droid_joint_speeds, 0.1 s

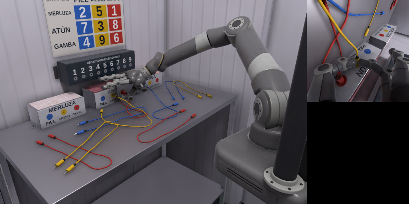R joints 37 58 57 88 7 37 -114, 760 202 49, 31 78 -55, -8 60 80, 3, tips 0 -16 159, 30 97 175, 0 11 161, -30 107 171. Torso joints 682. Base. Camera -266 682 475, 76 -52 -39, -58 -82 -2

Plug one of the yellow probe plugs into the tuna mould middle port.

[-0.01, -0.01, -0.01, -0.01, 0.00, 0.01, 0.02, 0.94, 0.000, -0.070, 0.025, 0.000, 0.061, -0.048, 0.000, 0.105, 0.040, 0.000, 0.041, -0.031, 0.000, 0.003, 0.000, 0.00]
